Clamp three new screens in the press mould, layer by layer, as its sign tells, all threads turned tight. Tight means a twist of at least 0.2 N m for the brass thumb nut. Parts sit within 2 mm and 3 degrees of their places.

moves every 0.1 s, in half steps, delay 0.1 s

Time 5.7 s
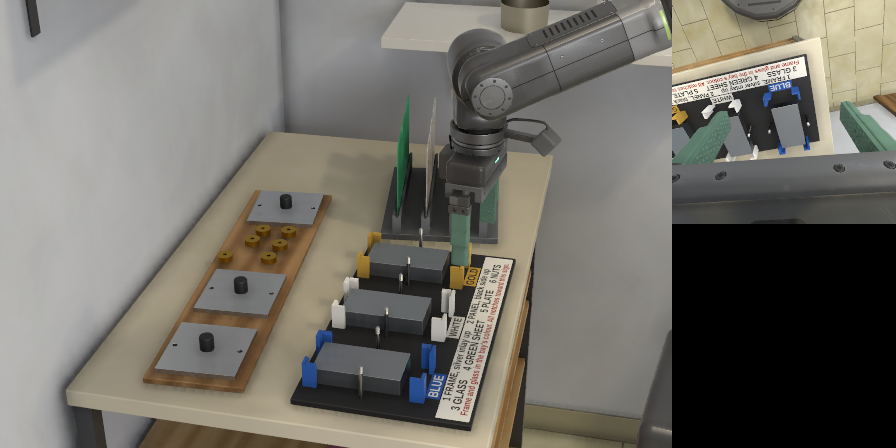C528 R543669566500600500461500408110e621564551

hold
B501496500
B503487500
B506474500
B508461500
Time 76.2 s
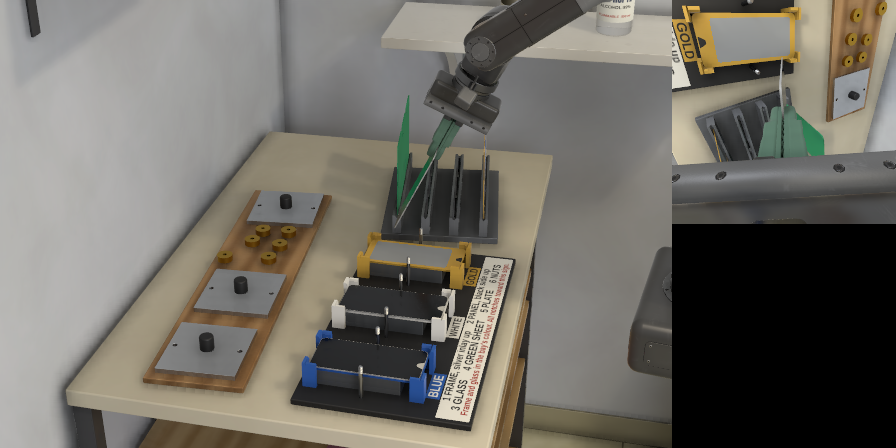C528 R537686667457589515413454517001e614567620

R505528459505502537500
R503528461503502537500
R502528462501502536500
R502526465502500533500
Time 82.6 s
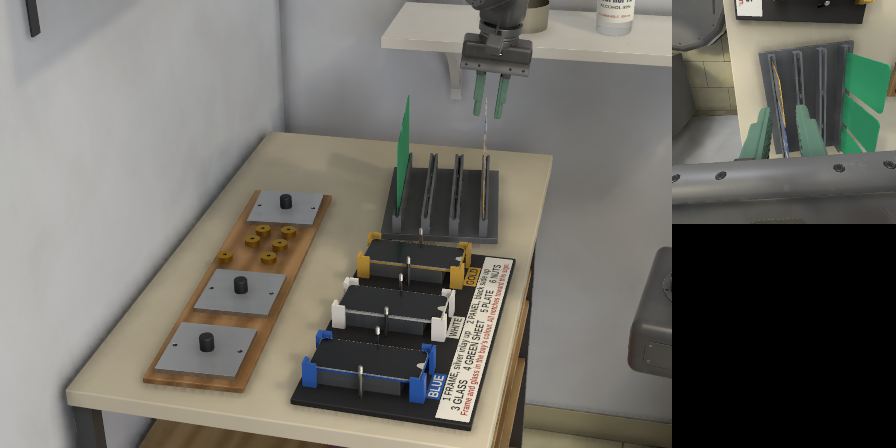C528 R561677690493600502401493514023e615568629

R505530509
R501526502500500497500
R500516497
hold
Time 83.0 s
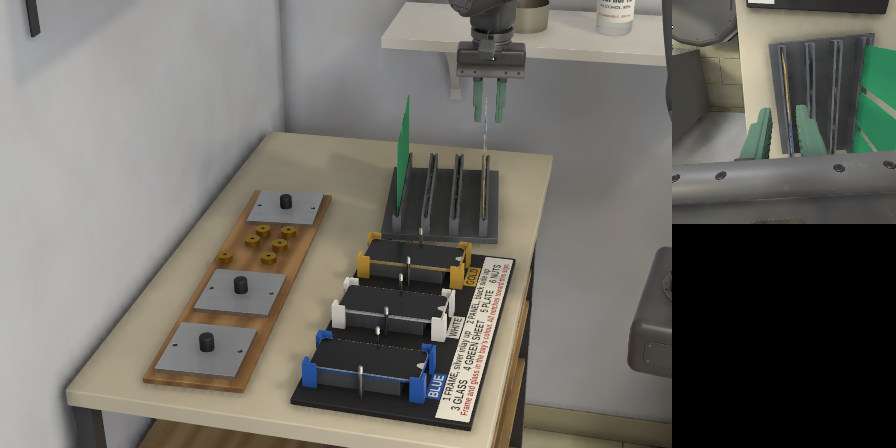C528 R562682694500600500401500513023e610571634

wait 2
R502498499
R502500499
R502516499
R502532499
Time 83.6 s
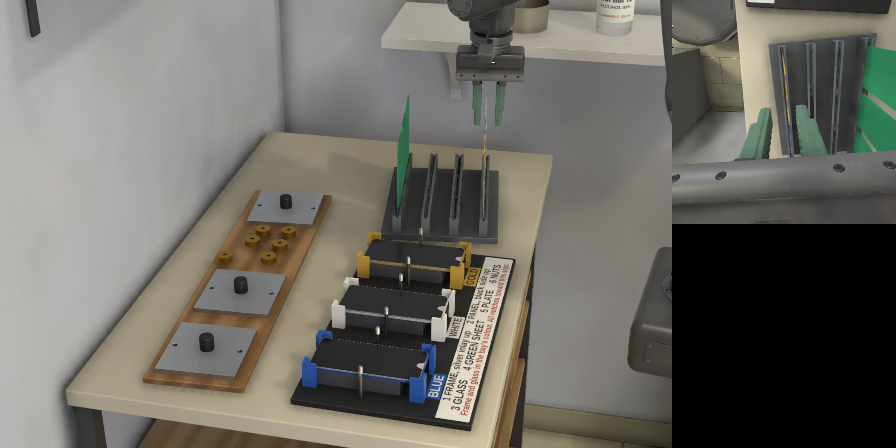C528 R562683694500600500401500513023e609571635

R500544497
R502548496
R502538499
R502524499
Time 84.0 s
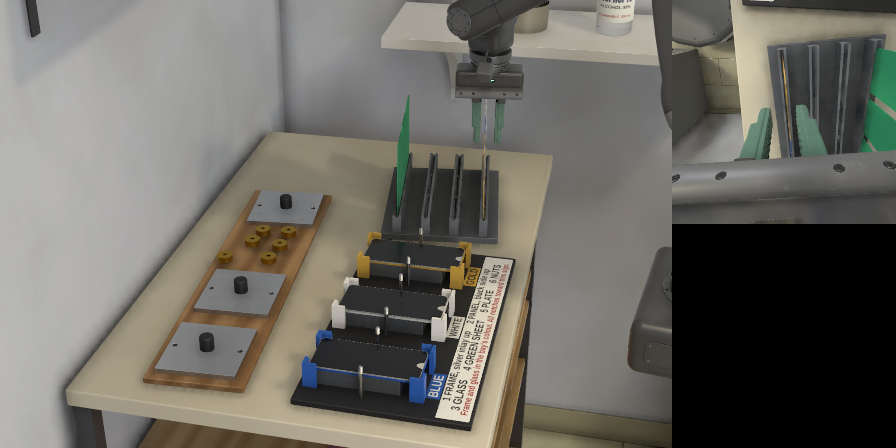C528 R562692694500600500401500513023e605573638

hold
hold
R502498499500500500476
hold
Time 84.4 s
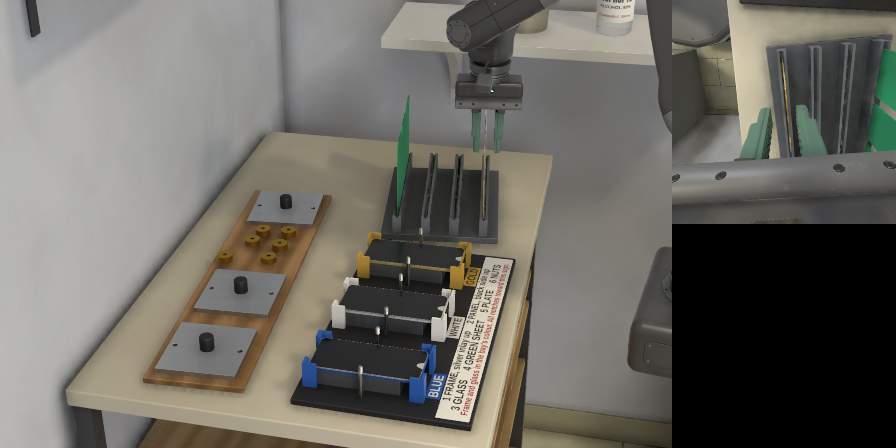C528 R562695694500600500401500513023e603574639

hold
hold
hold
hold
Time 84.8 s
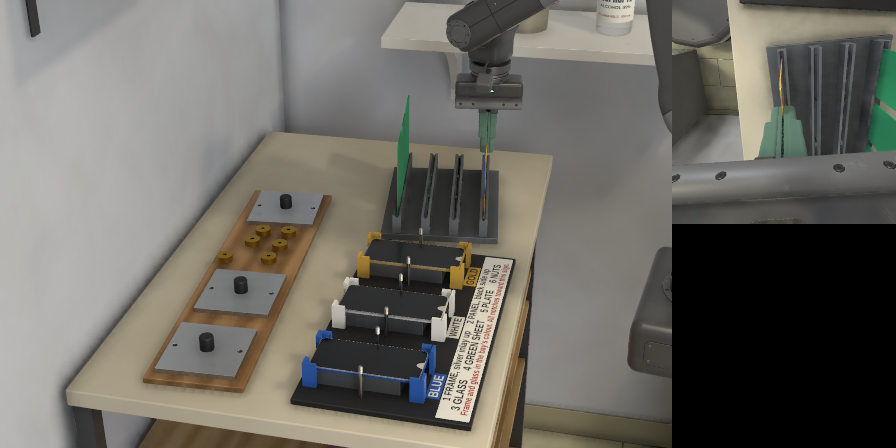C528 R562695694500600500401500513000e603574639

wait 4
R502498496
hold
hold
hold
R502486499
R502470499
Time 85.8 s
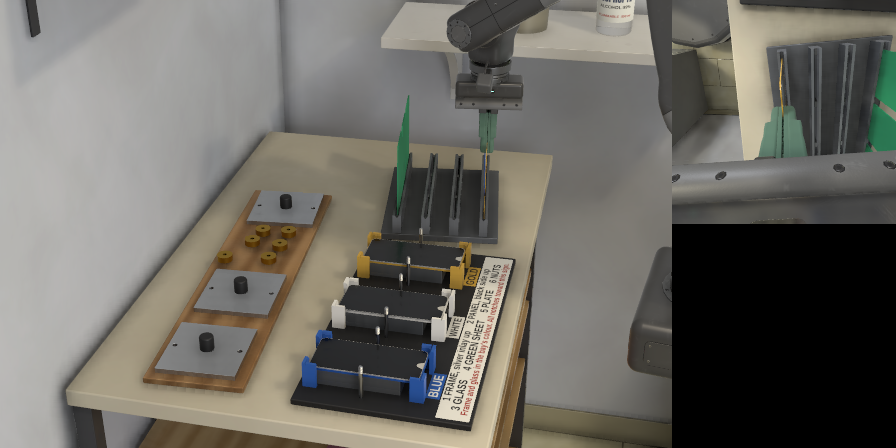C528 R562695694500600500401500513000e604574639

R502448499
R500430497
R498424491501500504500
R494432484502500509500
